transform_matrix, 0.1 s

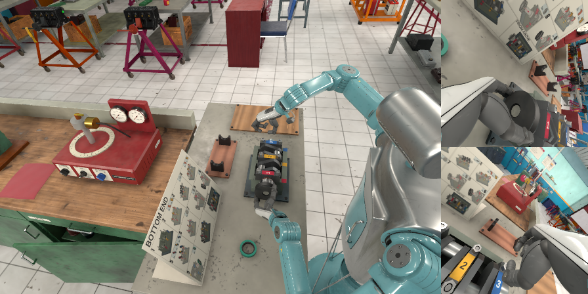R 522 -239 202, 0 0 -100, 100 1 0, 13, tips 17 27 107, 17 66 108, 6 44 74. L 457 -18 91, 16 -99 0, -63 -10 77, 81, tips 14 -1 125, 22 -98 127, 6 -96 126. Base. Camera 354 581 938, 30 -65 -70, -93 -36 -7
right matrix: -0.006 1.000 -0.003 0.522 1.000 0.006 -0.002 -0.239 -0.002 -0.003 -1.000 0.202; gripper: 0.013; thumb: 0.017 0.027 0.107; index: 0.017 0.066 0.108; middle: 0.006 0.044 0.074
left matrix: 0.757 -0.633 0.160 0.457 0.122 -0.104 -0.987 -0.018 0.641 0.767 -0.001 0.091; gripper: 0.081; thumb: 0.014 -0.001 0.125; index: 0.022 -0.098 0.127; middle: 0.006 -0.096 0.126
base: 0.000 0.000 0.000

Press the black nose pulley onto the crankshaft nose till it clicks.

right matrix: -0.006 1.000 -0.002 0.521 1.000 0.006 -0.002 -0.239 -0.002 -0.002 -1.000 0.202; thumb: 0.016 0.027 0.107; index: 0.018 0.067 0.108; middle: 0.006 0.044 0.073
left matrix: 0.757 -0.633 0.160 0.459 0.123 -0.103 -0.987 -0.031 0.642 0.767 0.000 0.091; gripper: 0.067; thumb: 0.016 -0.032 0.123; index: 0.022 -0.086 0.129; middle: 0.006 -0.075 0.124
